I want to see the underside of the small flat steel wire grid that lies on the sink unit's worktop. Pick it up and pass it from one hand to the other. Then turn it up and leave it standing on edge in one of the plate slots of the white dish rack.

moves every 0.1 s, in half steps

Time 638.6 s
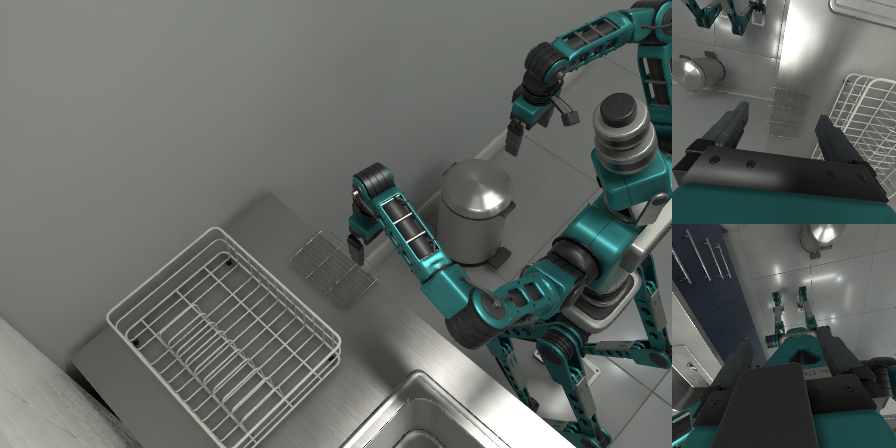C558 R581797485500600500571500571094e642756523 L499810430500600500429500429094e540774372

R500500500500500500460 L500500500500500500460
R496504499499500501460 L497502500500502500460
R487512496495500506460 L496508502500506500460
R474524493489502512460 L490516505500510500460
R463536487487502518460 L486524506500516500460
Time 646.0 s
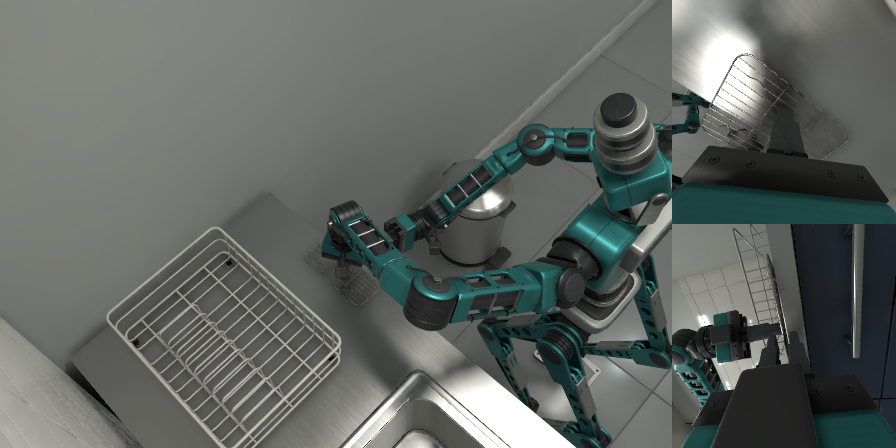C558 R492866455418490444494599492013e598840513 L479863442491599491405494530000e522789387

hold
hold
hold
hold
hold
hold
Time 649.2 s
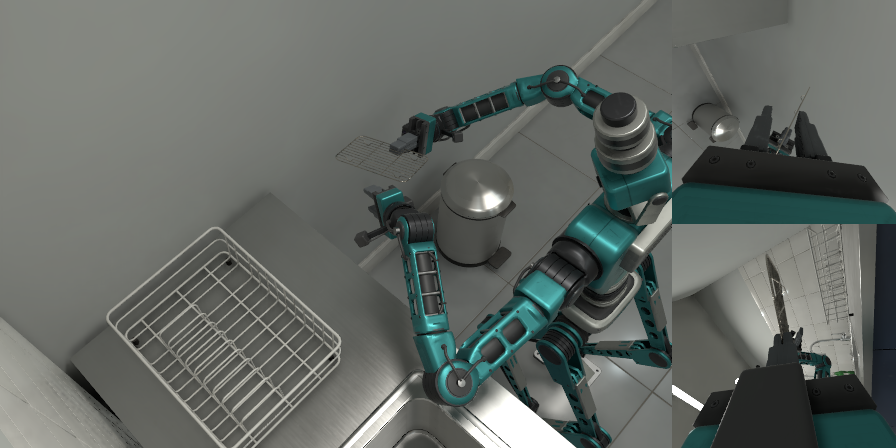C558 R512834510435464433489592462001e614823544 L498820467463555575484417553034e531819360

L530504538518524519500
L528502537519522518500
L527500533518522516500
L525502529516520515500
L519502520512514511500
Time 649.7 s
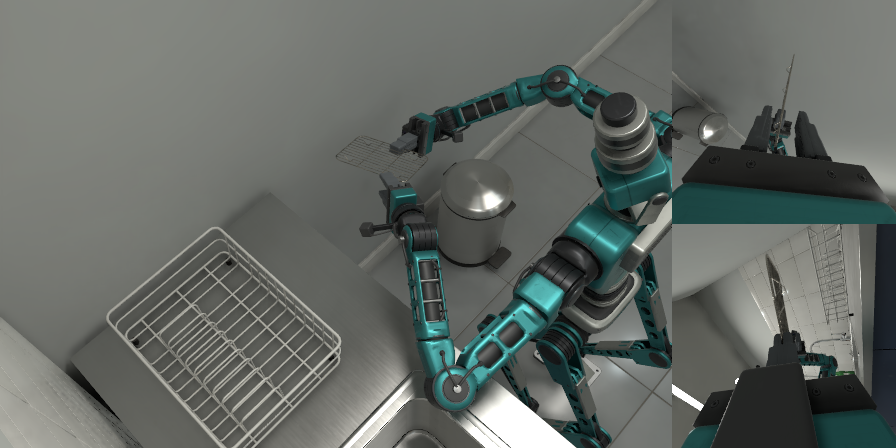C558 R512834510435464433489592462001e614823544 L506820477473536589507408539034e531827360

L510502512506508505500
L506500505503504503500
hold
L500500500
hold
hold
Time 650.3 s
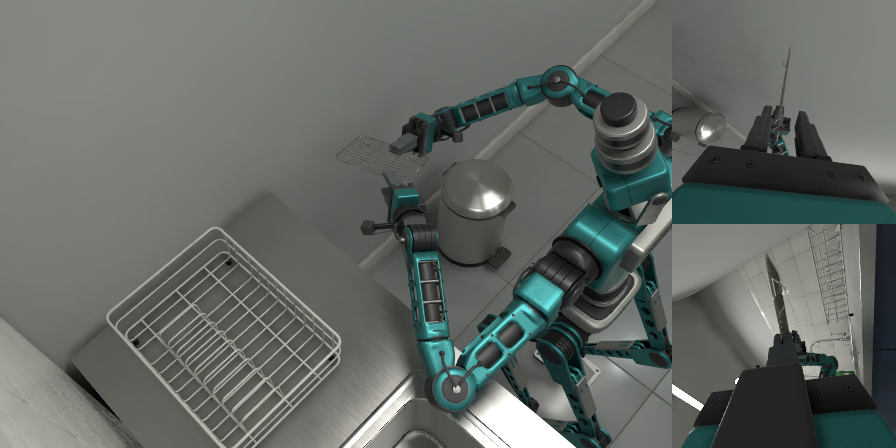C558 R512834510435464433489592462001e614823544 L507820478474534591510408537034e531828360

hold
R500498500
R500496500
hold
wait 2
L496506507503500500500
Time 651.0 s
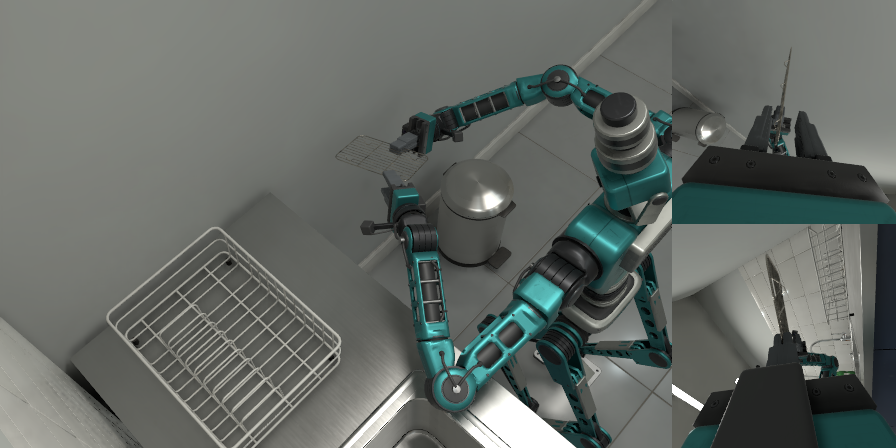C558 R512834510435464433489592462001e614823544 L507820478474534591510408537034e531828360

L494512516504500498500
L490516526504500498500
L487516534504500498500e492402509
L487516537e491388522
L492514539e487412534
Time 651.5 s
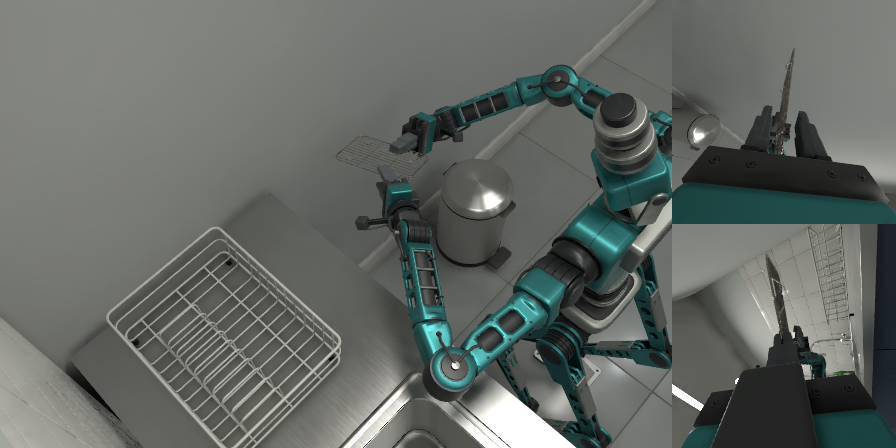C558 R512834510435464433489592462001e614823544 L504824485475531592509406534034e530809362

L494510530e487450532
L496508519e491480519
L498502509
hold
hold
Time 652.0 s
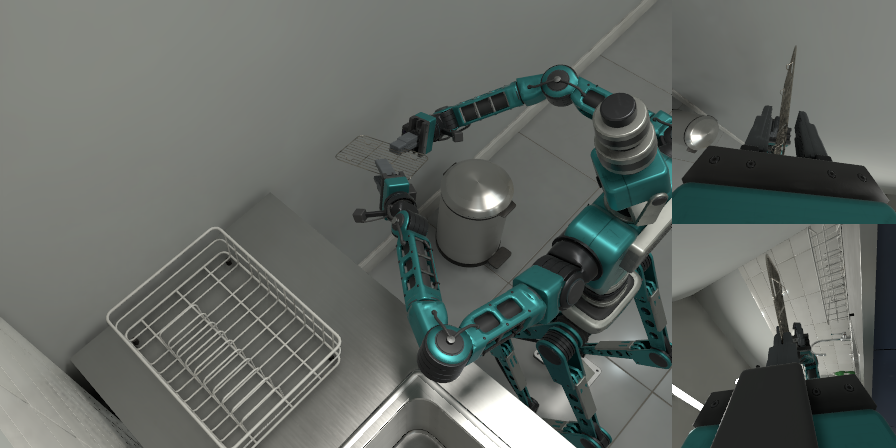C558 R512834510435464433489592462001e614823544 L503826490475531592509406534034e528802367

L499500499500500500466
hold
hold
hold
hold
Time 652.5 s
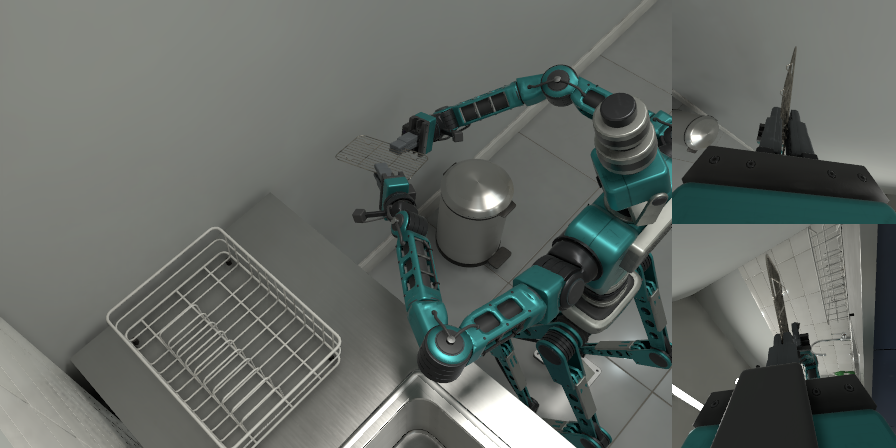C558 R512834510435464433489592462001e614823544 L503826490475531592509406534012e528802367

hold
hold
hold
L501502499500500500500
hold
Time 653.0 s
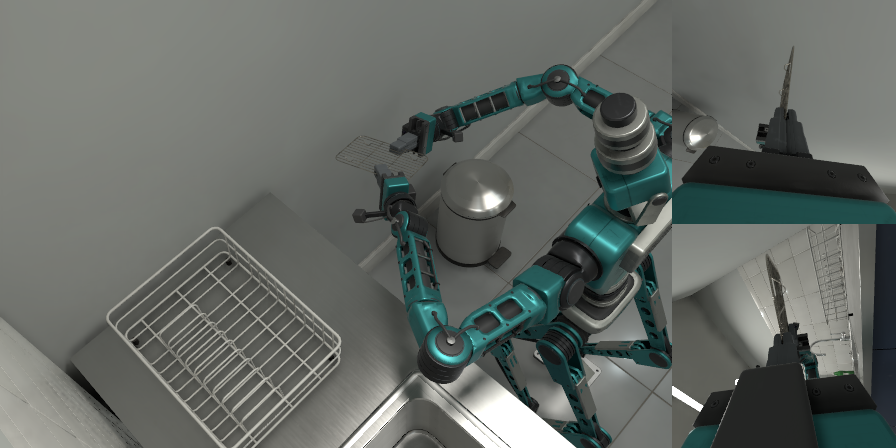C558 R512834510435465432490592462001e614823544 L503826490475530592509406534004e528802367

R500498500499500501500
L501502501
hold
hold
R500498500499500501533
hold
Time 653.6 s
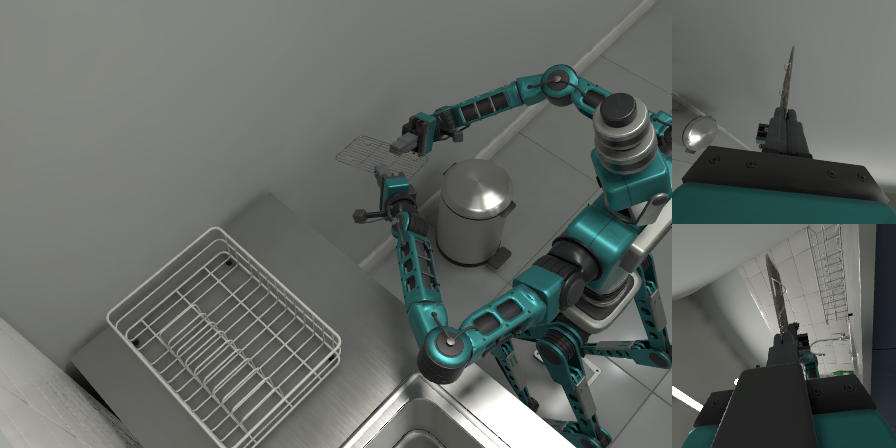C558 R512834510436465432489592462001e614823544 L503826490475530592509406533004e528803367

hold
hold
hold
hold
hold
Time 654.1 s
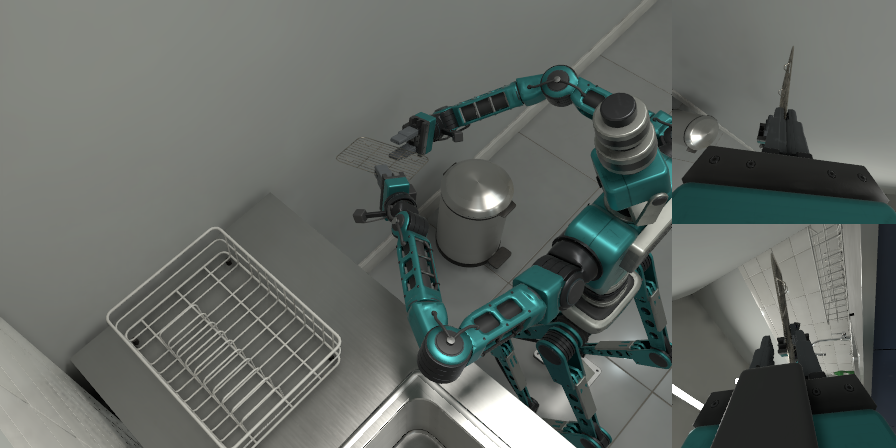C558 R512834510436464432489592462034e614823544 L503826490475531592509406534004e528802367

hold
R501502501
R507504507
R515508516 L497498497
R528516529 L493494490494496500500
R535520538e523500522 L487492482490492499500
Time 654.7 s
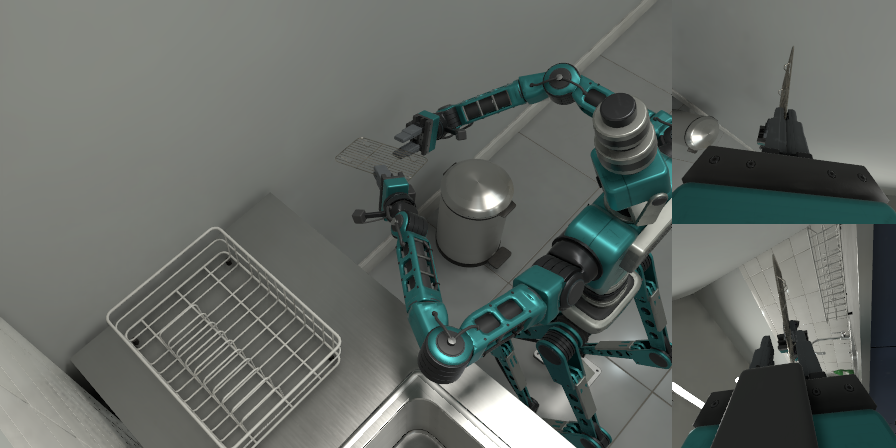C558 R515836513436464432489592462034e617823547 L502826489474532591509407536004e528801367

R534518537e521500519 L482486472483488498500
R528516529e519500515 L473482461477482498500e522460491
R519510518 L470478456473480500500e524456492
R507504510 L468474452472480498500e524458495
R502502504 L467476448472478498500e523458499
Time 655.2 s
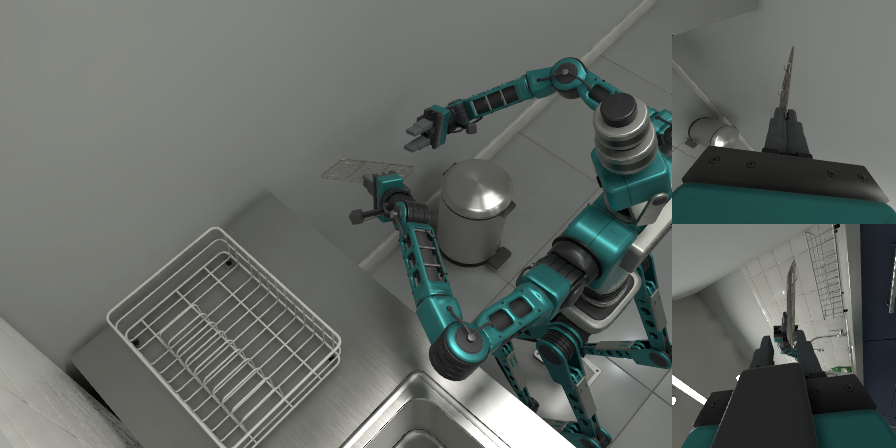C558 R522839520436464432489592462034e621823550 L496821480462549579501415553004e534791365

L468474449472478498500e523456502
L468474449472480498500e523452508
L467474450473480500500e523452513
L467474450473478500500e522454518
L468472449472478498500
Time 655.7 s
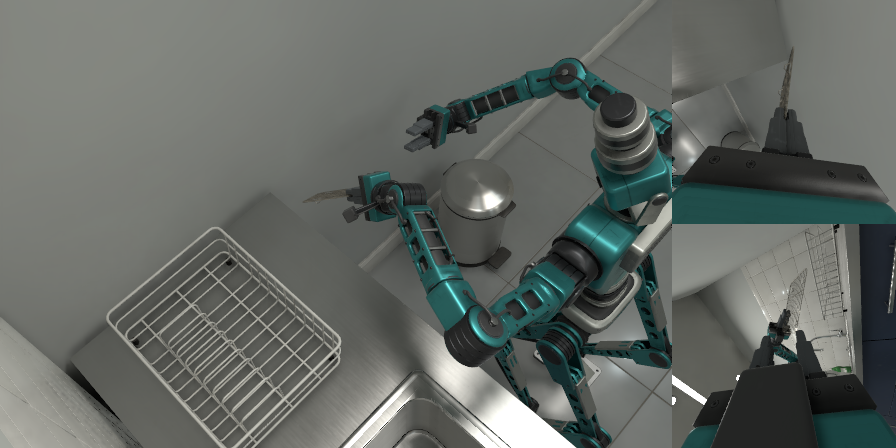C558 R522840520436464432489592462034e621823550 L487814465450568554487433573004e540779367

L470472447472478498500
L470474447472478498500
L470472447470480500500
L470470447472480501500
L470470447473478500500
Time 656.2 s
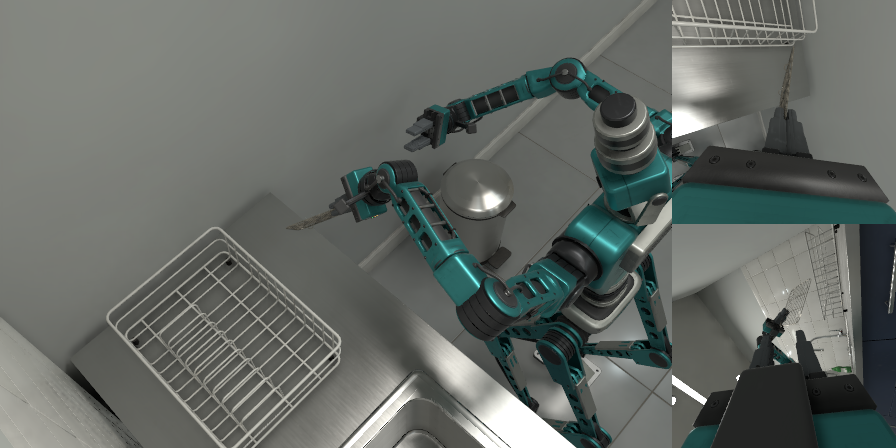C558 R522839520436464432489592462034e621823550 L477805449442580518468457585004e545768375

L470472447472478498500e496484531
L471472446472478498500e481498526
L470472445473480500500e478504523
L466476439473480500500e482504522
L463482433473480500500e488498522
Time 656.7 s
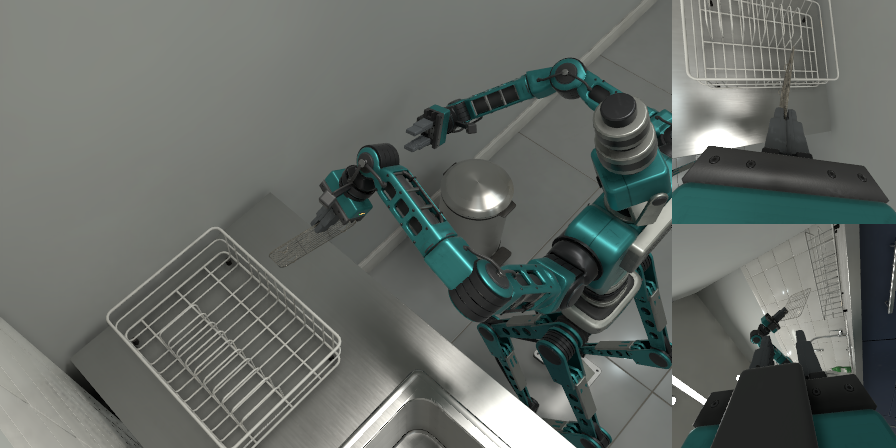C558 R522839520436464432489592462034e621823550 L469798433444581485450481585004e541767382

L457492425475482501500
L453500418476482500500
L448508411477482498500
L447510410479484499500
L448512411480486501500
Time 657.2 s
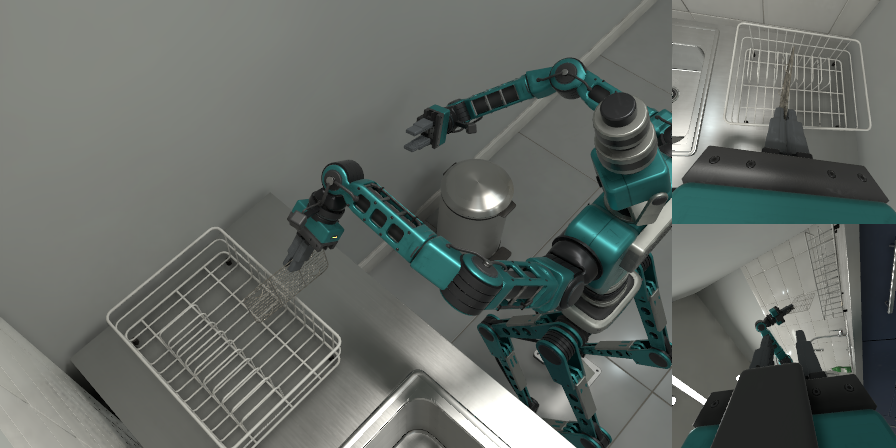C558 R522839520436464432489592462034e621823550 L455798410450575458436500577004e538768385

L450514416483488501500
L452520423487492499500
L455526428492494500500
L462528438
L467528450
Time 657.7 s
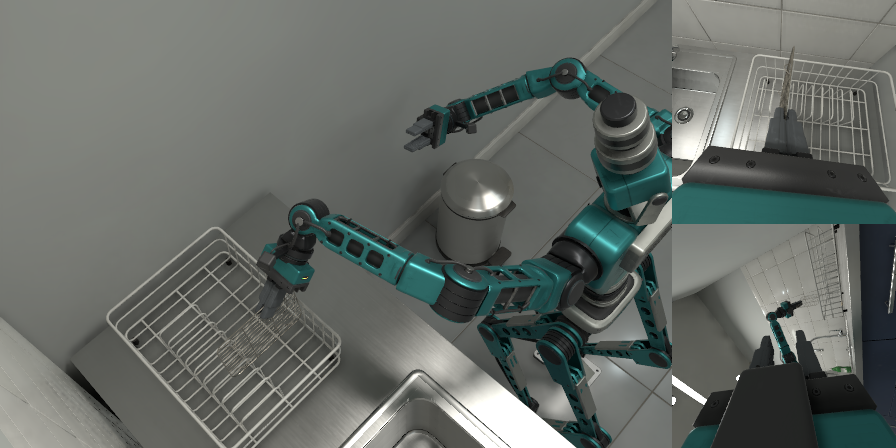C558 R522839520436464432489592462034e621823550 L443804389454571446430508571004e533774384

L476520464
L485512478
L494504489
hold
hold
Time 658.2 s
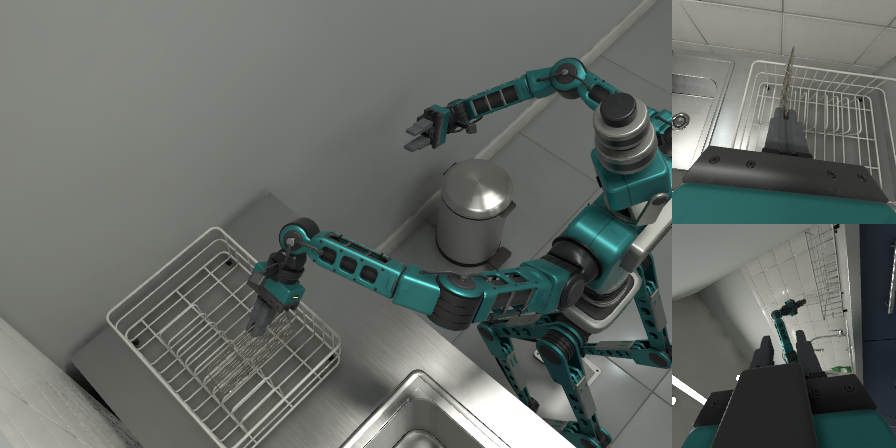C558 R522839520436464432489592462034e621823550 L439807383453570447430508571004e531777382

L500500503
hold
L497508497
L493516490
L487530485
L484542479
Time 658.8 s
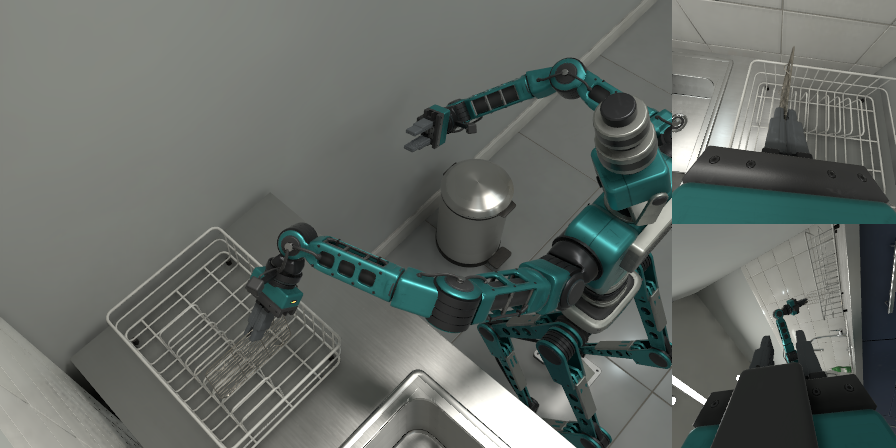C558 R522839520436464432489592462034e621823550 L437811381453570447430508571004e530779381

L482548475
L479548475
L481548477
L484546479
L488542483
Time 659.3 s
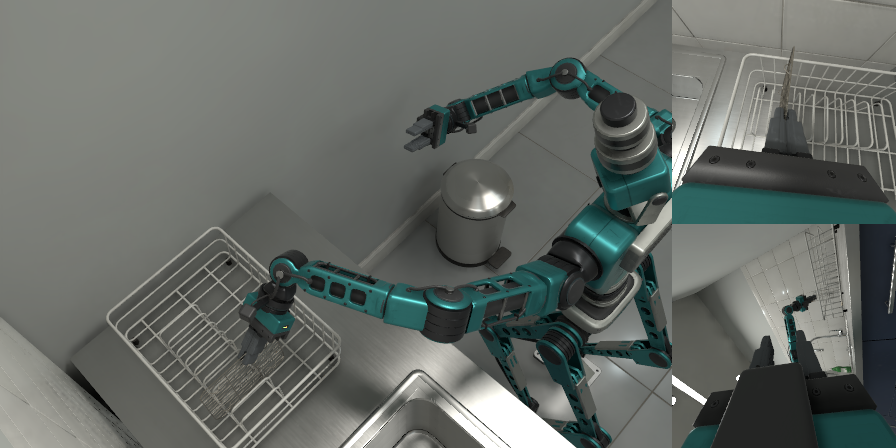C558 R522839520436464432489592462034e621823550 L432825375453571446430508571004e527785379

L492536488
L495530493
L499520499
L501512499
L501506499
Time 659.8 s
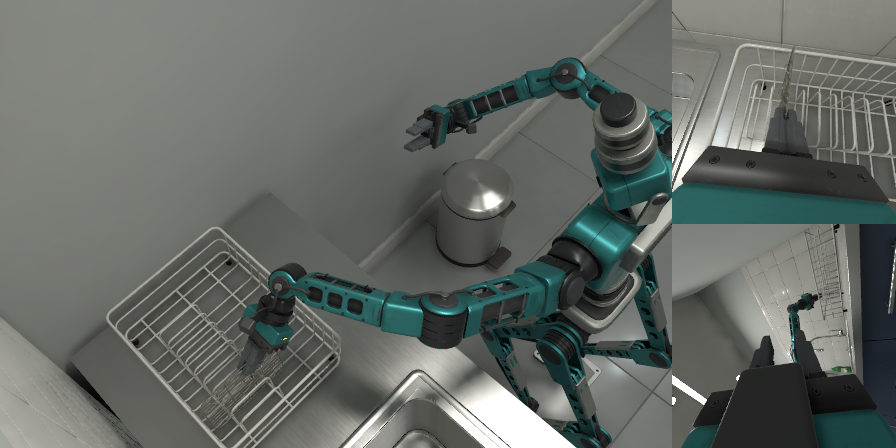C558 R522839520436464432489592462034e621823550 L431832373453570447430508571004e526788378

L500504500
hold
hold
L500504500500500500529
hold
hold
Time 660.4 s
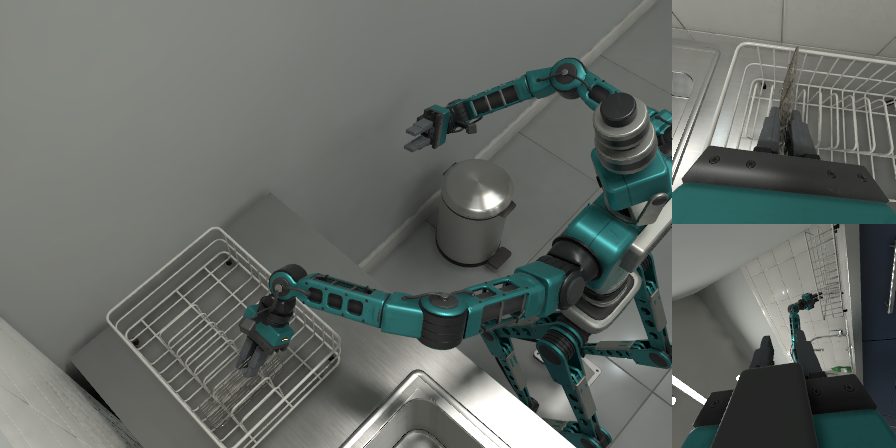C558 R522840520436464432489592462034e621823550 L431832373453570447430508571016e526789378

hold
hold
hold
L501498501
L506492505
L509484511499500499526
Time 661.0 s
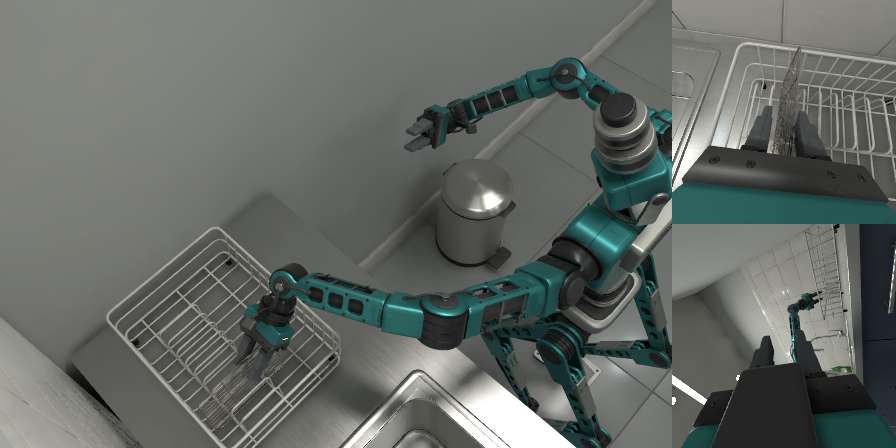C558 R522839520436464432489592462034e621823550 L432832373453570447430508571033e527788378

L519472520e510478504
L528460531500500500500e516470501
L536450541e520468499
L541446546e521466503
L543446551
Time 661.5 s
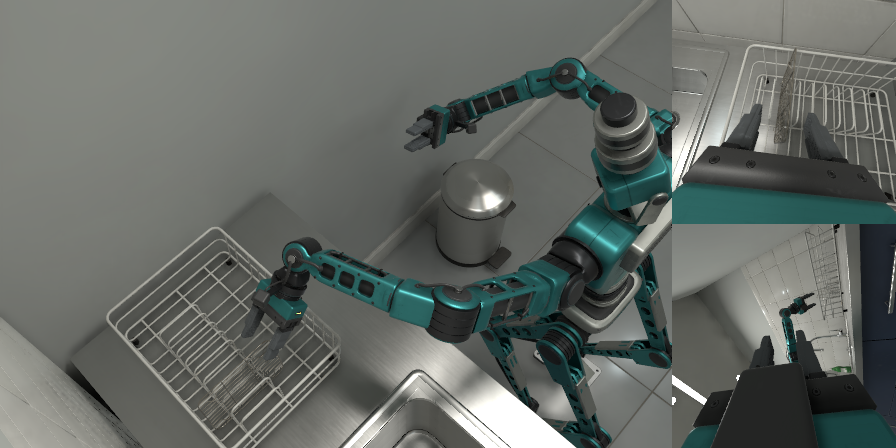C558 R522839520436464432489592462034e621823550 L438822381453570446431508572059e531780378

L543452548
L533464536
L519476523
L509490511
L503498503
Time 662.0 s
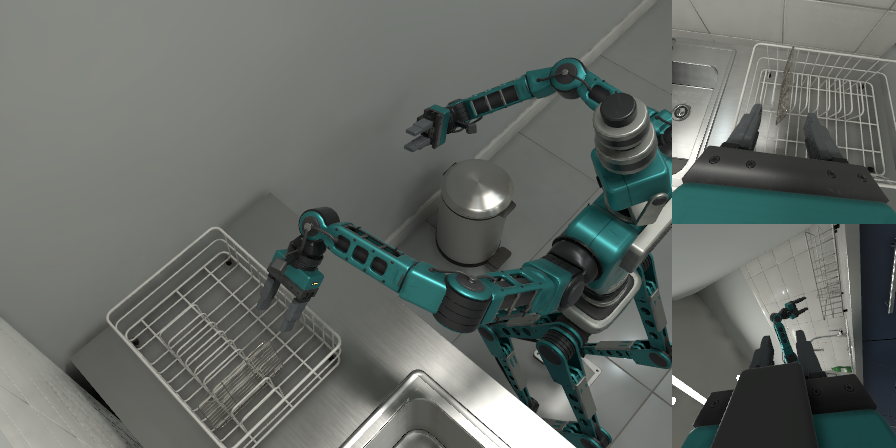C558 R522839520436464432489592462034e621823550 L447811391453570446431508571059e534775380

hold
hold
hold
hold
hold
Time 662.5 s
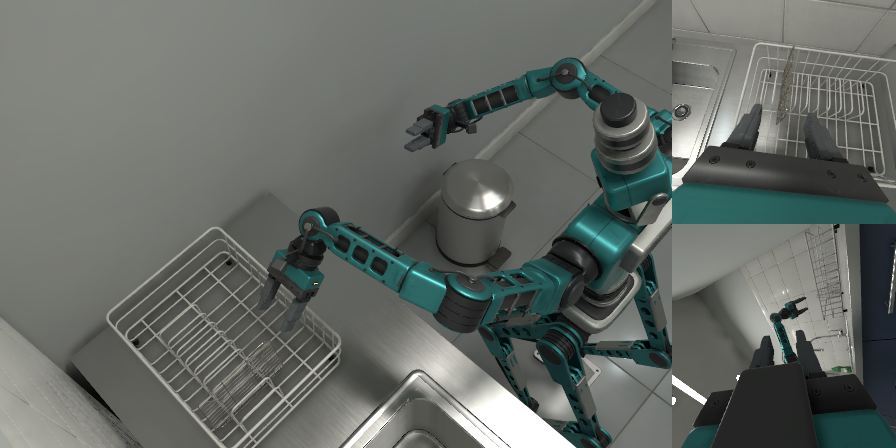C558 R522839520436464432489592462034e621823550 L447811391453570446430508571059e534775380

hold
hold
hold
hold
hold
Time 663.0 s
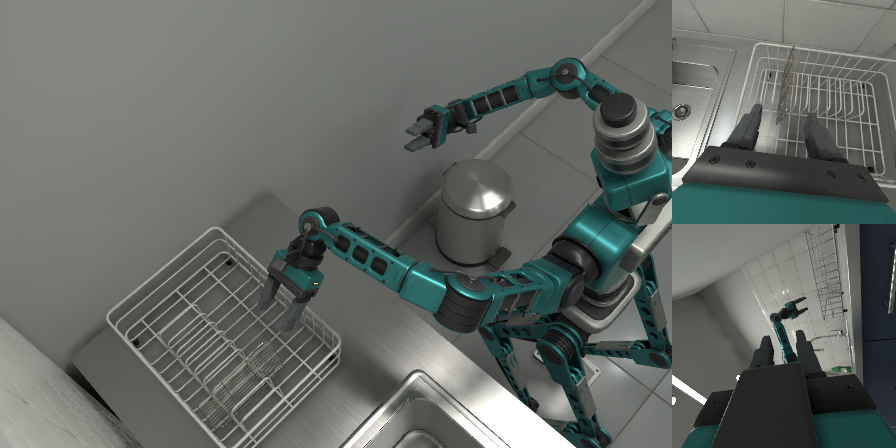C558 R522839520436464432489592462034e621823550 L447811391453570446430508571059e534775380

done
